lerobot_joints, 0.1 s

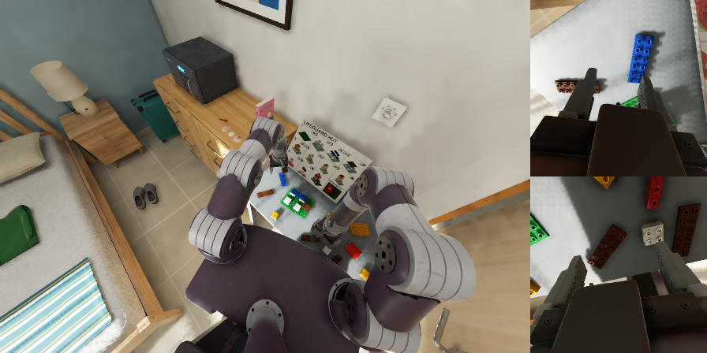R joints -16 30 65 89 -1 -4 43, 301 -121 87, -1 0 -100, -44 -90 0, 94. L joints 3 68 15 66 -1 31 30, 539 212 100, 0 1 -100, 53 -85 -1, 56. Torso joints 810. Base. Camera 5 30 932, 48 23 -85, 43 -90 0
{"right_j1.pos": -15.7, "right_j2.pos": 30.1, "right_j3.pos": 64.7, "right_j4.pos": 89.1, "right_j5.pos": -1.3, "right_j6.pos": -3.5, "right_j7.pos": 43.0, "right_grip.pos": 100, "left_j1.pos": 2.6, "left_j2.pos": 68.3, "left_j3.pos": 14.7, "left_j4.pos": 65.8, "left_j5.pos": -0.8, "left_j6.pos": 31.4, "left_j7.pos": 29.9, "left_grip.pos": 60, "t1.pos": 810.3, "forward.pos": 0.0, "left.pos": 0.0, "turn_left.pos": 0.0}

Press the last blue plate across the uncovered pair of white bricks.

{"right_j1.pos": -15.4, "right_j2.pos": 30.6, "right_j3.pos": 64.8, "right_j4.pos": 89.0, "right_j5.pos": -1.3, "right_j6.pos": -4.0, "right_j7.pos": 43.2, "right_grip.pos": 100, "left_j1.pos": -0.5, "left_j2.pos": 77.9, "left_j3.pos": 11.3, "left_j4.pos": 56.0, "left_j5.pos": -0.4, "left_j6.pos": 34.2, "left_j7.pos": 35.6, "left_grip.pos": 60, "t1.pos": 810.5, "forward.pos": -0.1, "left.pos": 0.0, "turn_left.pos": 0.0}
